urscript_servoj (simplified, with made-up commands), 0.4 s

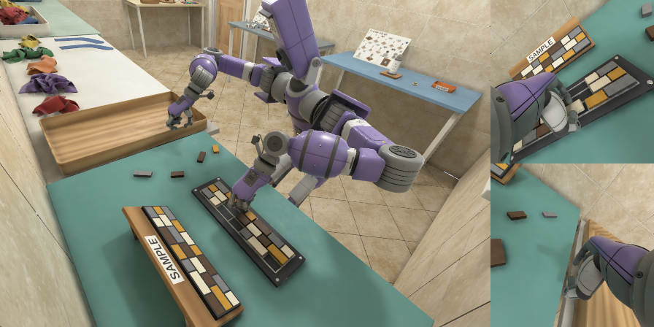R joints 131 65 -90 125 -117 75 -116, 517 -211 53, 0 0 -100, 100 1 0, 15, tips 17 26 106, 17 68 107, 7 44 74, -10 40 66. L joints 148 66 -111 126 68 -73 73, 497 236 38, -10 -2 -100, -98 -16 10, 9, tips 18 -30 107, 18 -62 108, 7 -45 62, -10 -43 56. Torso joints 296. Base. Camera 805 610 605, -47 -60 -64, -83 54 10
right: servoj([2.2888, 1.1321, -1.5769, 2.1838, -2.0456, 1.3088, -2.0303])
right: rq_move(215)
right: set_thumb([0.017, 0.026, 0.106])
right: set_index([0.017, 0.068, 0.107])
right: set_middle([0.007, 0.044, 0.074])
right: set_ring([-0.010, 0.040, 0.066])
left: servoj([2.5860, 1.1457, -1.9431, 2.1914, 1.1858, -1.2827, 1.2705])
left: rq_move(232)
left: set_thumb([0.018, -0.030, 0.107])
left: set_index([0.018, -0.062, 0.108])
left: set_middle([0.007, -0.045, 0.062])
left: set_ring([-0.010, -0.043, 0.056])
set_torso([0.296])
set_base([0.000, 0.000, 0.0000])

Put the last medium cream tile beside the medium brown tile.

right: rq_move(214)
right: set_ring([-0.010, 0.040, 0.065])
left: servoj([2.5523, 1.1366, -1.9544, 2.1866, 1.1530, -1.2701, 1.2839])
left: rq_move(255)
left: set_thumb([0.018, -0.034, 0.105])
left: set_index([0.019, -0.056, 0.105])
set_base([0.000, 0.000, -0.0001])
